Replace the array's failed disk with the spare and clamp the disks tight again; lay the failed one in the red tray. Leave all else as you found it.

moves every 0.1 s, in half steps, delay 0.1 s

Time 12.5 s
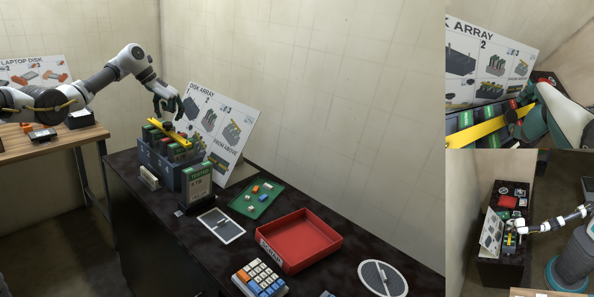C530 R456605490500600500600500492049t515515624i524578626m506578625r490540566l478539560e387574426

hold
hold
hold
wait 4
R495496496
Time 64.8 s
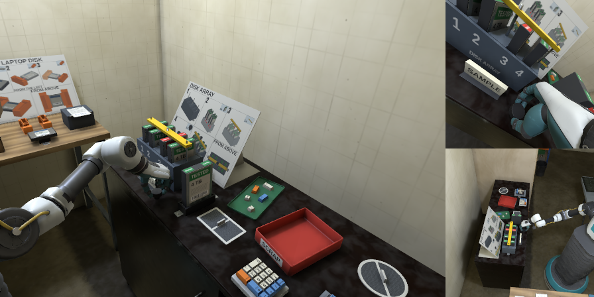C530 R453653441500600500576500566028t515527624i523570625m506569625r490543556l478542551e397614354

hold
R498498499
hold
hold
R497496500
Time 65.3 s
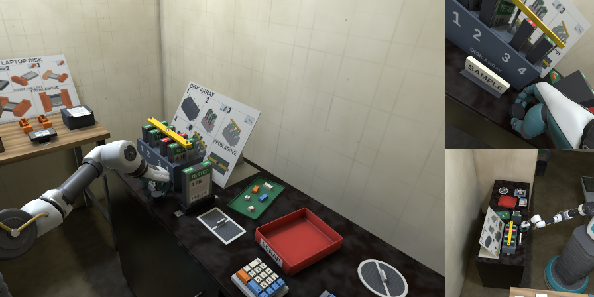C530 R453654441500600500576500566028t515527624i523570625m506569625r490543556l478542551e397614354

Rt501525491i499486496
hold
R498496503
hold
hold
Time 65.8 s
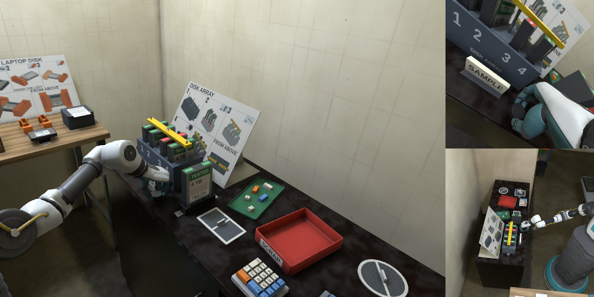C530 R453654441500600500575500566027t514527624i524570625m506569625r490543556l478542551e396614354

hold
Rt502518495i498491498m500491497
Rt501505499i500497499m500497499
Rt500499500i500501500m500501500
Rt500497500i500504500m500504500
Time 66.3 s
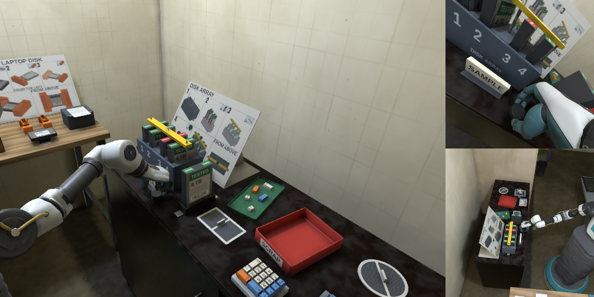C530 R453654441500600500575500566030t514525624i524571625m506570625r490543556l478542551e396614354

Rt500494500i500506500m500505500
Rt501493500i500507500m500506500r500498503l500499501
Ri500502500m500503500r500498506l501498505
Rt501498500i499499500r500499504l500498504
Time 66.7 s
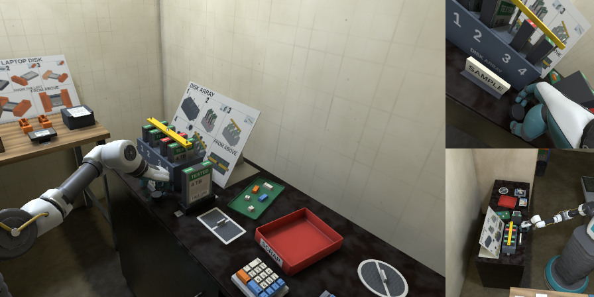C530 R453654441500600500575500566043t514519624i524577625m506576625r490541559l478541553e396614354

Rr500500503l500500504
Rr500500502l500499504
Rl501499504
Rr500500502
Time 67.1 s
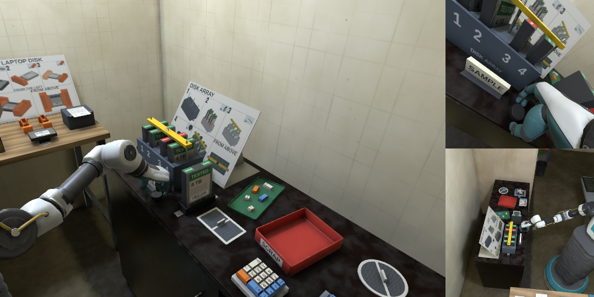C530 R453654441500600500575500566042t515518624i523575625m506576625r490541563l478539558e396614354

Rr500500502
Rr500500502
R498482499r500500502
R497458500
R496428505505500494500
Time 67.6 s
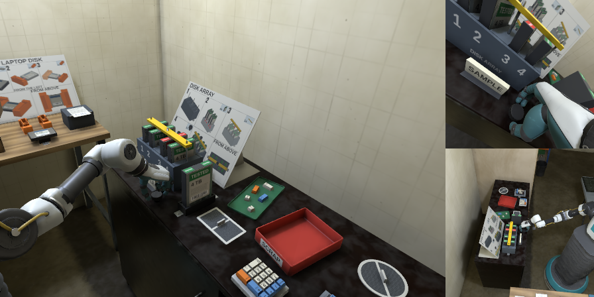C530 R453651441500600500576500566042t515518624i523575625m506576625r490541565l479539559e398614354

R495404514515500484500
R496392519522500477500
R495388524528500473500
R496390532525500474500
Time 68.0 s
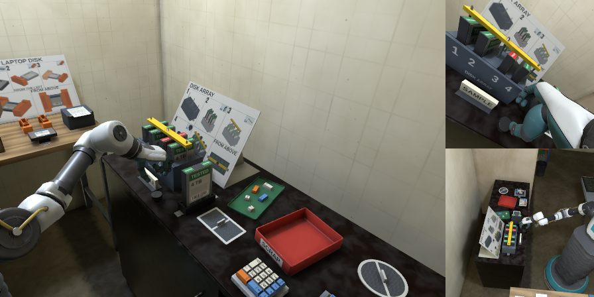C530 R453631445514598513574480564042t515518624i523575625m506576625r490541566l479539559e401611350

R497394545522500477500
R500408567514500485500
R501428588504500495500
R504452605494500508500
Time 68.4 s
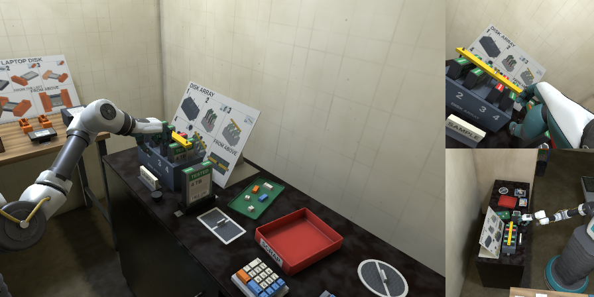C530 R454613458525594523571466561042t515518624i523575625m506576625r490541566l479539559e398613365

R507472615485500516500
R505488614480498523500
R504496608479498524500
R505504591479500522500
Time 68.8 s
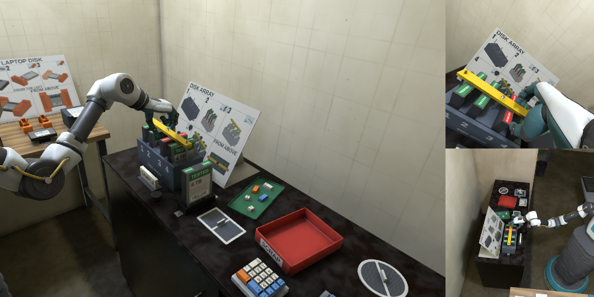C530 R455610480510599511574485565042t515518624i523575625m506576625r490541566l479539559e393603399

R503516562480500517500
R501528536484500515500
R500538513491500508500
R499534502
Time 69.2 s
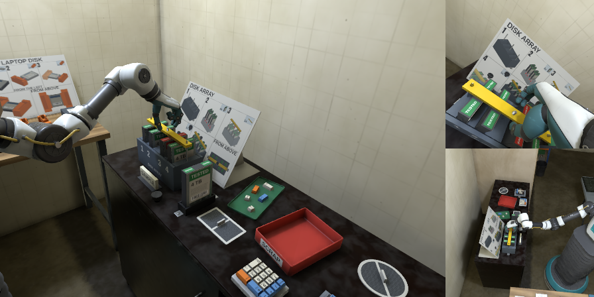C530 R455615489500600500575500566042t515518624i523575625m506576625r490541566l479539559e392592411

R497522498
R497506498
hold
Rt500507500i500493500m500492500
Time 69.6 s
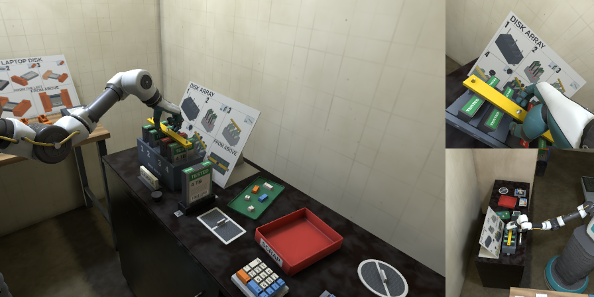C530 R455619489500600500575500566042t515518624i523575625m506576625r490541566l479539559e391593411

Rt500511500i500489500m500489500
Rt500511500i500490500m500488500
Rt500501500i500499500m500499500
Rt501508498i500498499m500497498r500500499l500500499
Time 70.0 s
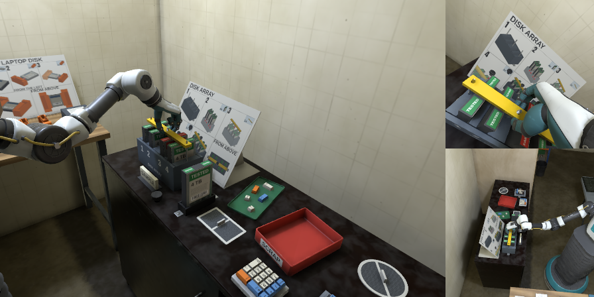C530 R455619489500600500575500566024t515527624i524566625m506566626r490541566l479539559e392593411

Rt503523492i499490497m500490495r500500497l500500498
Rt504535485i498483494m499483492l501500497
Rt504532486r500500497
Rt504533485i497482494m499481492r500500497l501501497
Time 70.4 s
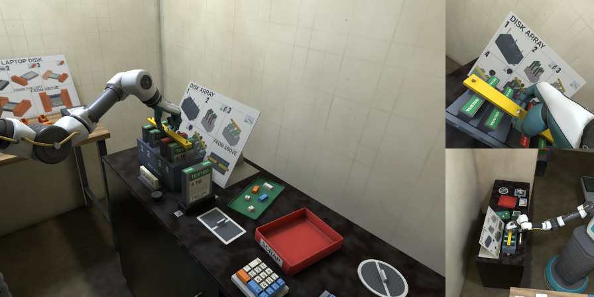C530 R455619489500600500575500566020t515531623i524566624m506566624r490540563l479539557e392594411

hold
Ri498482494r500500497l500500498
Rl500500498
Rr500501497l500500498
hold
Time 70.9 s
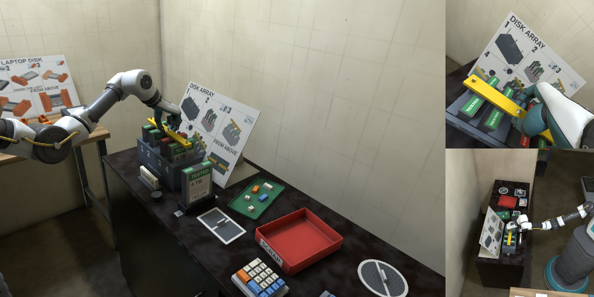C530 R455619489500600500575500566020t515530623i524565625m506565625r490541559l479540553e392594411

hold
R497494498m499482492r499501498l500501499
hold
hold
R497478498r500501499l500501499
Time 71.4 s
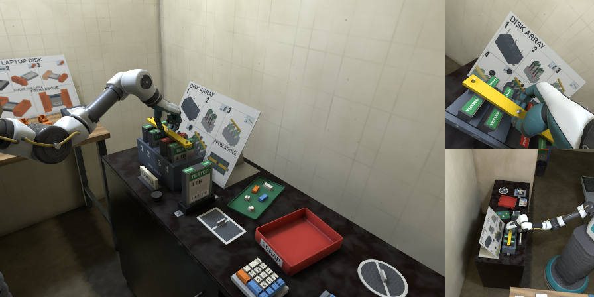C530 R455619489500600500575500566020t515530623i524565625m507565625r490542556l478541552e392594411

R497462498
R497450498
R495450496
R494448498501500498500
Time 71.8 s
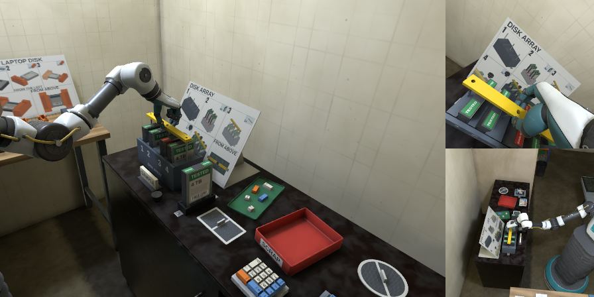C530 R455611489500600500575500566020t515530623i524565625m507565625r490543556l478541551e392591412

R485450496505502496500
R454462491508502496500
R422478484510502493500
R402490481512502494500
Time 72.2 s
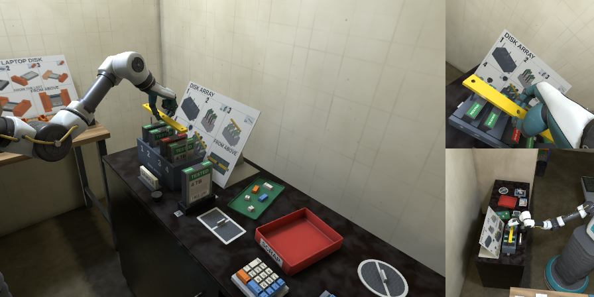C530 R447604488503600505576494565020t515530623i524565625m507565625r490543556l478541551e389596411

R400498480512502494500
R403512483508502496500
R409530485507502498500
R422550487
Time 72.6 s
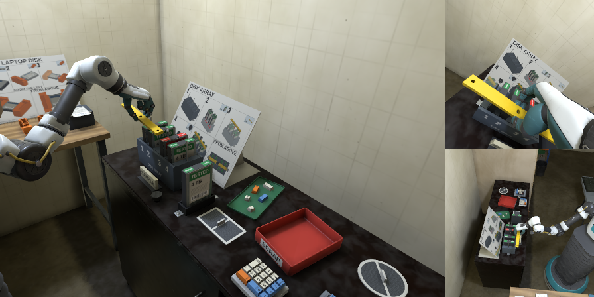C530 R428607484507599512576487563020t515530623i524565625m507565625r490543556l478541551e374607406

R438566489499502502500
R453580493495502504500
R465586494492502504500
R474590495491500506500
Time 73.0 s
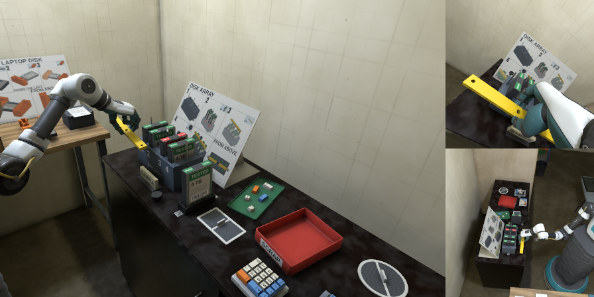C530 R418623483505599509577490562020t515530623i524565625m507565625r490543556l478541551e363614401

R480590497491500506500
R481592498491502506500
R481590498491502506500
R484582498492502504500
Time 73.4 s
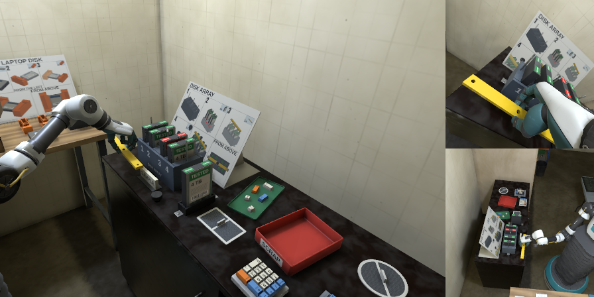C530 R415642482501600503578497562020t515530623i524565625m507565625r490543556l478541551e360616398

R487572498493502502500
R491556498
R494540498
R497520498
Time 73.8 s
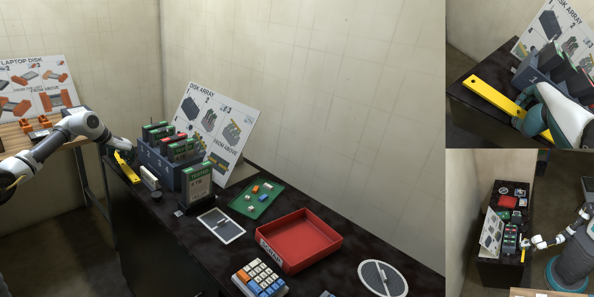C530 R413655482500600499579500562020t515530623i524565625m507565625r490543556l478541551e358617396

R498506499
hold
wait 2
R498496499
R498500499
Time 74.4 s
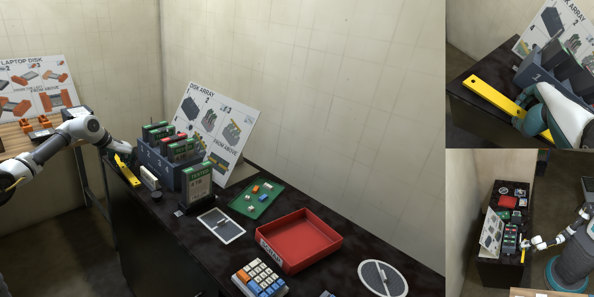C530 R413656482500600500579500562020t515530623i524565625m507565625r490543556l478541551e358617396

R498502499
R498502499
R498502499
R497502498
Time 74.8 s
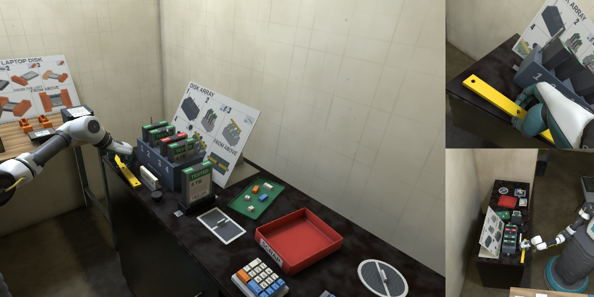C530 R413657482500600500579500562020t515530623i524565625m507565625r490543556l478541551e359617396

R497502498
R498502499
R498502499
R498496499
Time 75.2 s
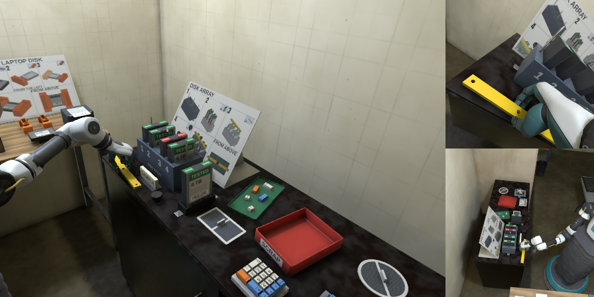C530 R413658482500600500579500562020t515530623i524565625m507565625r490543556l478541551e359618395

hold
hold
hold
hold
hold
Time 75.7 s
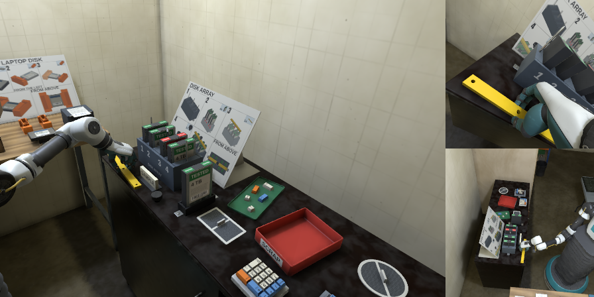C530 R413658482500600500579500562020t515530623i524565625m507565625r490543556l478541551e359618395

Rt502524491i498487496m499487495
Rt501507498i499496499m500496499
Rt500499500i500501500m500501500
Rt500497500i500503500m500503500
Rt500495500i500506500m500506500
Rt500491500i500509500m500508500r500497503l500499501
